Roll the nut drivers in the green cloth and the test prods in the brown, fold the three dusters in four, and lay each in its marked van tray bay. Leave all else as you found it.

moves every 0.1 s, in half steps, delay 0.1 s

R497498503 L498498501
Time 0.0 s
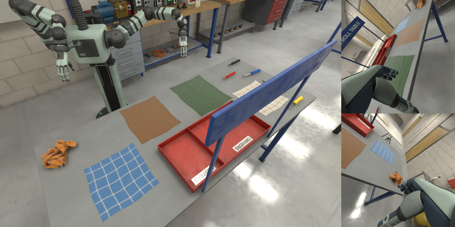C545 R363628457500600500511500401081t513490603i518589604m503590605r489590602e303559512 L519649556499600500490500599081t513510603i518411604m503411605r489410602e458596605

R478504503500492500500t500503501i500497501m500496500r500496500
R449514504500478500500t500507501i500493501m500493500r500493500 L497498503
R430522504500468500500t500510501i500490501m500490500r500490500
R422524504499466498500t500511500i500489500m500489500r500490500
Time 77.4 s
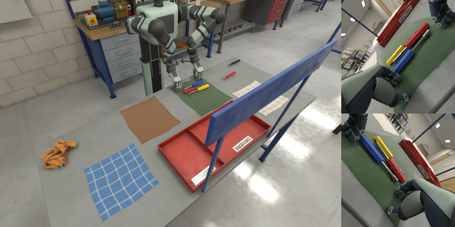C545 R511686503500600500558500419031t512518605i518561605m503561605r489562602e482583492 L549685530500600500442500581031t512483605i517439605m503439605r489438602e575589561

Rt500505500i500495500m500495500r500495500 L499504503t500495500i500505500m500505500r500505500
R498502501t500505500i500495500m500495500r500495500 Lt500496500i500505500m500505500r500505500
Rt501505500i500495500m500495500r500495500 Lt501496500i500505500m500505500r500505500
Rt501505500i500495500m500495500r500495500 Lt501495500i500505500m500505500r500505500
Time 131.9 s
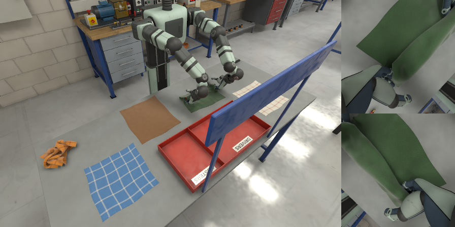C545 R528677473451522584514597483040t513513605i518566606m504565605r490567602e505599476 L574677505436522573488403519040t512487605i517435606m504434605r489434602e573603528

Lm495490499
R494508500503502503500
hold
hold
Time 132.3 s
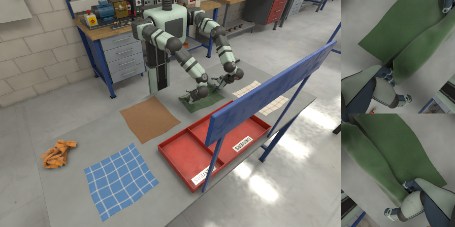C545 R527677472451522585514597483040t513513605i518566606m502566606r490567602e504599476 L574677505436522573488403519039t512487605i517435606m502435605r489434602e573603528

R494502500501504504500m498509499r499499500 L504506511506496498500
R492498501499504504500 L504502511
R488498495499502503500m499507499 L504502511504496499500
R483500493i499499499 L506502513m499492500
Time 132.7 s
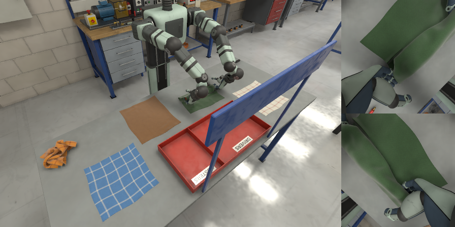C545 R527677472452522585513597482042t513513605i518566606m501568605r489566602e504598476 L574677506435523573486403518041t512487605i517435606m501432605r489434602e573602528

R480500492m500504500 L508504512m499494500e498516501
R482502491m500502500 L508504510m500496500
R482502491m500501500 L506504511m500497500
R483502493m501500500 L506502513m501498500
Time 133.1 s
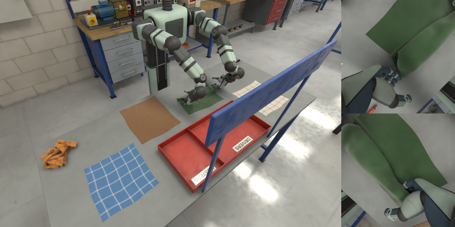C545 R524677469452523585513597481042t513513605i517565605m502570605r489566602e502597474 L576677507435523572486403518042t512487605i517435606m501429605r489434602e574602528

R483502493i501500501m501500500 L506502511m501499500
R482500491m501499500 L506502511m501500500
R480500492 L506502511m502501500
R482500491m500499500 L506500511m501501500
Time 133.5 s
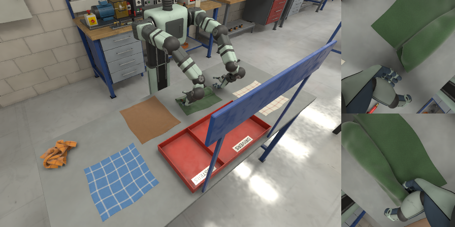C545 R521677468452522585513597481042t513513605i518566605m503568605r489566602e501596473 L577677508435523572486403518042t512487605i517435606m502430606r489434602e575602528

R482500491 L505500509m501501500
R483500493 L505500509m500502500
R483498493m499499501 L505498509
R483498493m499499500 L507498508m500502499
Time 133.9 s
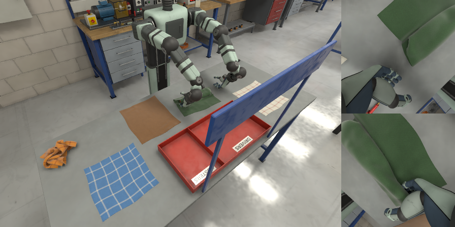C545 R518677465452522585513597482041t513513605i518566606m504567605r489566602e499596472 L579677509435522572486402517041t512487605i517435606m504432606r489434602e576602529

R483500493 L504498507
R485500492r501500500 L505498509m500501500
R485498492i500499499 L505498509
R485498492 L504498507
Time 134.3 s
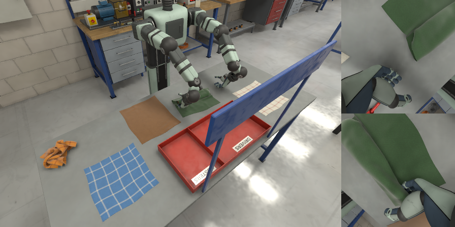C545 R515677463452522585512598482040t513513605i518566606m503566605r489566602e498596471 L580677510434522572486402517040t512487605i517435606m504434605r489434602e577601529

hold
L499498504
R497500503m501500500
Rr500501500
Ri499500500
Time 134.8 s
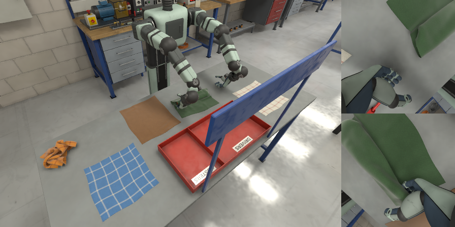C545 R513677462452522585512598482040t513513605i518565605m503566605r490566602e497596470 L581676510434522572486402517040t512487605i517435606m504434605r489434602e577601530

hold
Ri499500501
Ri500500501 L497498505
hold
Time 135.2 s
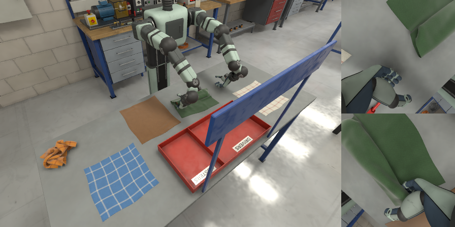C545 R513677462452522585512598482041t513513605i517566606m504566605r490567602e497596470 L581676510434522572486402517040t512487605i517435606m504434605r489434602e577601530

hold
Rm499500501 L497500505
hold
L496494501492500496500t500503500i500497500m500497500r500496500
L494484496482502489500t500507500i500493500m500494500r500493500
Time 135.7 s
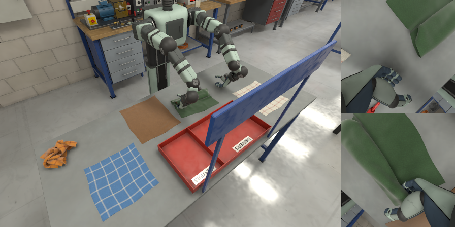C545 R513677461452522585512598482041t513513605i517566606m503566606r490567602e497596470 L581676510435524572485403519041t512487605i517434606m504434605r489434602e578600530

Ri501499499m500500499r500499500 L496476493475502483500t500510500i500490500m500491500r500490500
L496474493472504480500t500512500i500489500m500489500r500489500
L493474492472504480500t500512500i500489500m500488500r500489500
L492474490472504480500t500512500i500489500m500488500r500491500
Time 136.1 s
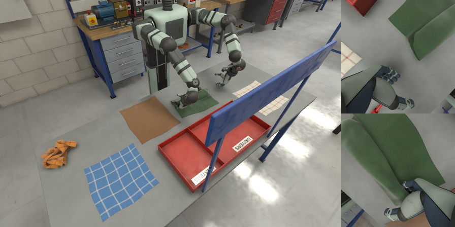C545 R513677462452522585512598482040t513513605i518566605m503565605r490566602e497596470 L581673508441543568474410535062t512498605i517423606m504423605r489422602e586590536

L489478487472502480500t500511498m500489499r500490500
L480484483473500481500i500493499m500493500r500492500e528482535
L472488480474500483500
Ri499499501 L472490480474500483500
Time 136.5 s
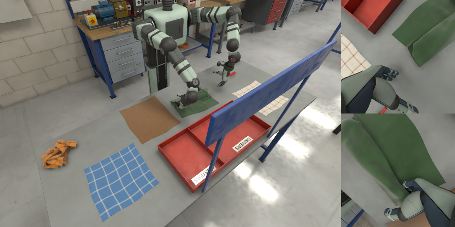C545 R513677462452522585512598482040t513513605i518566605m503565605r490566602e497596470 L578669504450564558463424553081t512510603i517412605m504411605r489411602e594582546

L472490480474498483500
L472490480474498483500
L473490481474498483500
Rm500501500 L470490480474498485500
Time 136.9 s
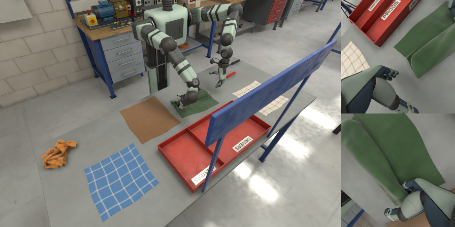C545 R513677462452522585512598482040t513513605i517565606m503565605r490566602e497596470 L573668499459580543453441566081t512511603i517412605m504410606r489410602e597579550

L471492482476498485500
L470492480474500483500
Ri500500499 L470492480474500483500
L473492481474498483500
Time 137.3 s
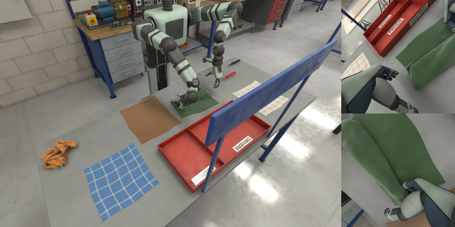C545 R513677462452522585512598482040t513513605i517565606m503566605r490566602e497596470 L567667494469592526447461575081t512511603i517412605m504410606r489410602e596576550

L469496481474498483500
L460506479473500481500e471512463
L455514477472500480500
L454518475473500481500
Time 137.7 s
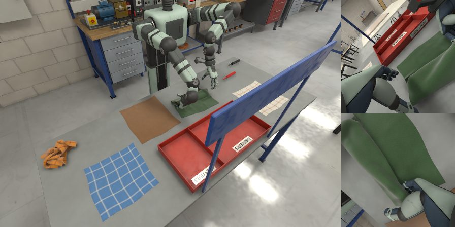C545 R513677462452522585512597482040t513513605i517566605m503566605r490566602e497596470 L559668487484599504442488581081t512511603i517412605m504410606r489410602e589577542

L463512483479500486500
L481504494489500493500
hold
Ri501500501 L501500504
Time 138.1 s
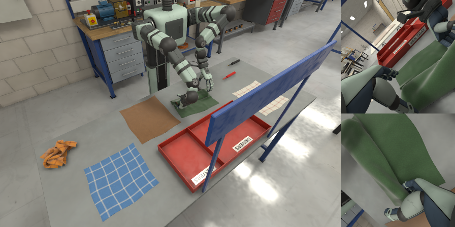C545 R513677461452522585513597482040t513513605i517566605m503566605r490566602e497596470 L554669484491599494442500582081t512511603i517412605m504410606r489410602e583578537

hold
hold
Ri500499500
Rm500500501
L501498502
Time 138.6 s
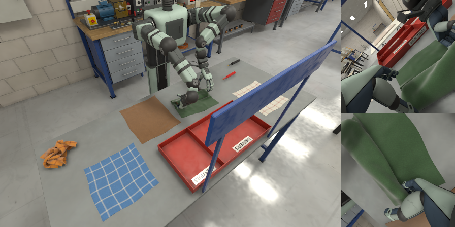C545 R513677462452522585512597482041t513513605i518566606m503566605r490566602e497596470 L554670484491599494442500582081t512511603i517412605m504410606r489410602e583578537

Ri499499500
hold
hold
Ri500499499m500500499
hold
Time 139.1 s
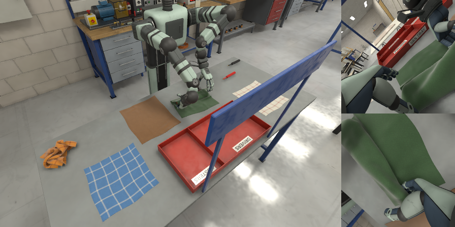C545 R513677462452522585512598482040t513513605i517566606m503566606r490566602e497596470 L555670484491599494442499582081t512511603i517412605m504410606r489410602e584578537

hold
Rm500501500
hold
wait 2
Ri500500501
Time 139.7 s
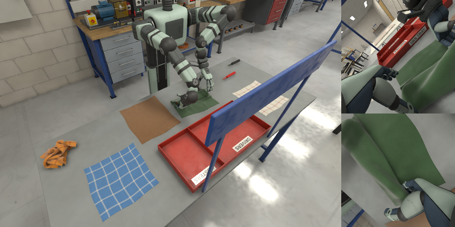C545 R513677462452522585512598482040t513513605i518565605m503566605r490566602e497596470 L555669484491599494442499582081t512511603i517412605m504410606r489410602e584578537

hold
hold
hold
hold
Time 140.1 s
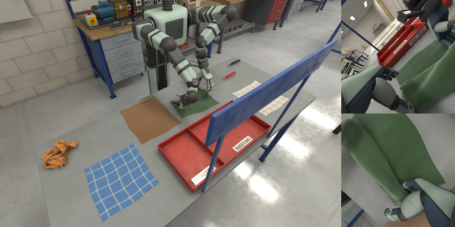C545 R513677462452522585512598482040t513513605i518566606m503566605r490566602e497596470 L555670484491599494442499582081t512511603i517412605m504410606r489410602e584578537

hold
hold
hold
hold
Ri500499499
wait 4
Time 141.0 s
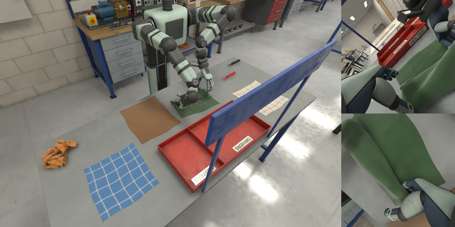C545 R513677462452522585512598482040t513513605i518565605m503566605r490566602e497596470 L555670484491599494442499582081t512511603i517412605m504410606r489410602e584578537

hold
hold
Rm499501500
hold
hold
Ri500500501m500501500
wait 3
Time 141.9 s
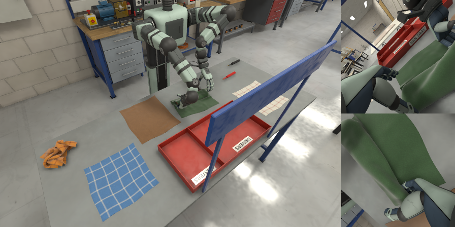C545 R513677462452522585512597482041t513513605i518566606m503566605r490566602e497596470 L555670484491599494442499582081t512511603i517412605m504410606r489410602e584578537

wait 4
Ri500499499
Rm501501500
hold
hold
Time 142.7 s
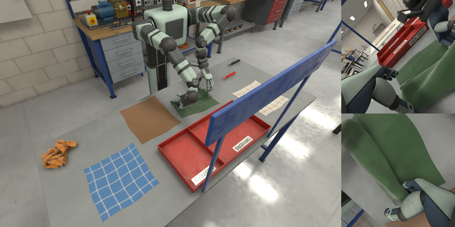C545 R513677462452522585512597482040t513513605i518565605m504566605r490566602e497596470 L555670484491599494442499582081t512511603i517412605m504410606r489410602e584578537

hold
hold
Rm499500500
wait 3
Ri500500501
hold
hold
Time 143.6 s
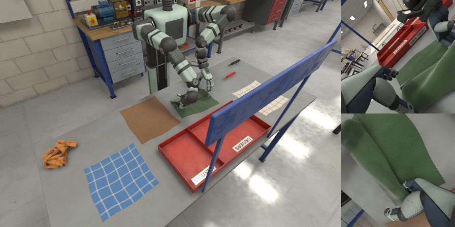C545 R513677462452522585512597482041t513513605i518566605m503566605r490566602e497596470 L555670484491599494442499582081t512511603i517412605m504410606r489410602e584578537

hold
L496510499499502498500
L492522496499506498500
L490526495500506500500
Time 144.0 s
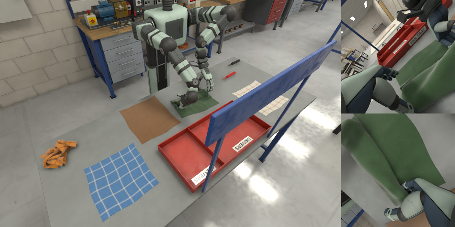C545 R513677462452522585512597482041t513513605i518566606m503566605r490566602e497596470 L554670484491599494443500582081t512511603i517412605m504410606r489410602e583579536

Ri500499499 L491526497498506501500
L492526496498508501500
L492524496499508498500
Rm500501500 L494520500
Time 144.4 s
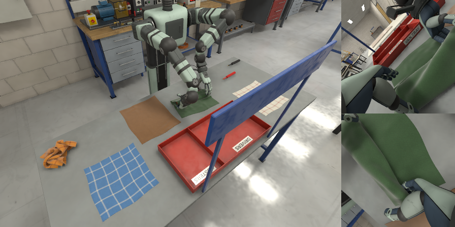C545 R513677462452522585512597482040t513513605i518565605m503566605r490566602e497596470 L553677482491599494447500585081t512511603i517412605m504410606r489410602e583583535

L496516501
L498516501
L498516501
L498516501
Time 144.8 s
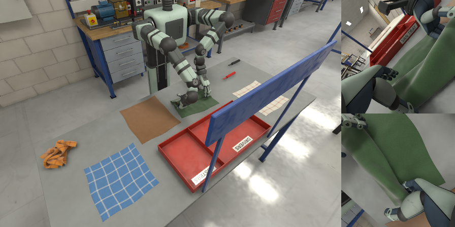C545 R513677462452522585512597482040t513513605i518565605m503566605r490566602e497596470 L552681482492600495449501586081t512511603i517412605m504410606r489410602e582587533

L498516501
hold
hold
Ri500500501 L499498503
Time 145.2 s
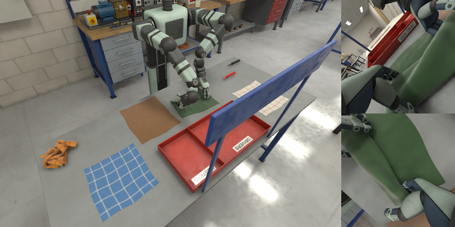C545 R513677462452522585512597482040t513513605i518565605m503566605r490566602e497596470 L552684482492600495449500586081t512511603i517412605m504410606r489410602e581589533

hold
hold
Ri500499500
Lt500491502i500503501m500503500r500503500
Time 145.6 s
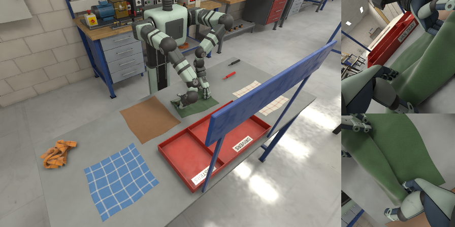C545 R513677462452522585512597482041t513513605i518566606m503566605r490566602e497596470 L552684482492600495449501586081t512511603i517412605m504410606r489410602e581589533

Lt500489502i500505501m500505500r500505500
hold
Lt500494500i500502500m500504500r500504500
Ri500499499m501500500 Lt500496500m500504500r500504500
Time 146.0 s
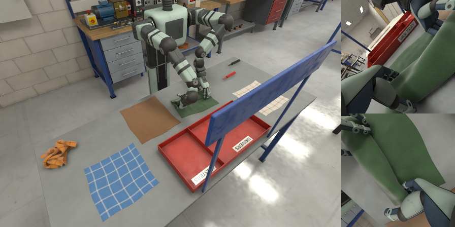C545 R513677462452522585512597482040t513513605i518566606m503566605r490566602e497596470 L552684482492600495449500586073t512502605i517419607m504415605r489414602e581589533

Lt500496500m500504500r500504500
Lt500495500m500504500r500504500
Lt500495500m500505500r500504500
Rm499500500 Lt500495500i501492498m500505500r500504500
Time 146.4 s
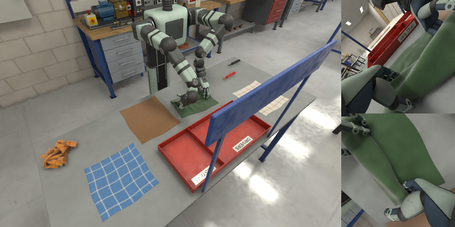C545 R513677461452522585512597482040t513513605i518565605m504566605r490566602e497596470 L552684482492600495449500586064t512497604i517421607m504419605r489419602e581589533

Lt500495500m500505500r500504500
Lt500495500m500505500r500505500
Ri500500501 Lm500505500r500505500
Lt500496500m500505500r500505500
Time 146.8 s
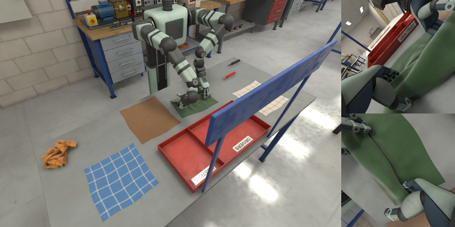C545 R513677462452522585512597482040t513513605i518565605m503565605r490566602e497596470 L552684482492600495449501586062t512493604i518414605m504424605r490424602e581589533

Lt500496500m500505500r500505500
Lm500505500r500505500
Lm500505500r500505500
Lt501496500m500505500r500505500
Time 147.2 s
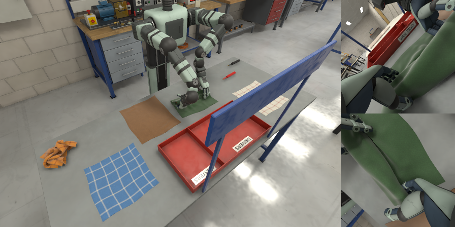C545 R513677462452522585512597482040t513513605i518566606m503565605r490566602e497596470 L552684482492600494449501586059t512492604i518413605m504428606r490430602e581589533

Rm500501500 Lm500505500r500505500
Ri500500499 Lm500505500r500505500
Lm500505499r500505500
Lt500501500m500506499r500505500
